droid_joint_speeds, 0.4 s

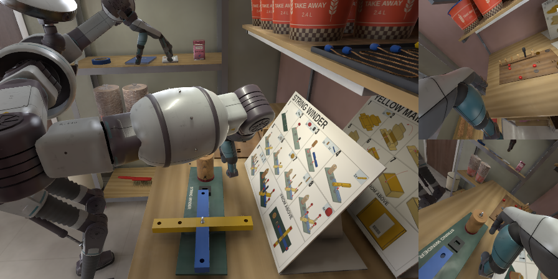R joints -37 90 67 94 125 -80 -75, 564 -582 981, -1 -1 -100, 25 97 -1, 34, tips 24 21 140, 23 97 145, 8 54 93. L joints 147 38 -82 135 86 -97 96, 508 15 1203, 0 0 -100, -100 0 0, 119, tips 21 14 152, 30 -130 154, 6 -130 154. Torso joints 404. Camera 270 -1134 1406, 35 81 -47, 91 -41 -2

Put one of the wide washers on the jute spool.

[-0.28, 0.37, 0.13, 0.11, 0.08, 0.29, 0.11, 0.80, 0.000, 0.005, -0.001, 0.000, -0.004, -0.005, 0.000, 0.001, 0.001, 0.01, 0.00, 0.00, 0.00, 0.01, 0.00, 0.00, 0.00, 0.000, 0.000, 0.000, 0.000, 0.000, 0.000, 0.000, 0.000, 0.000, -0.002]
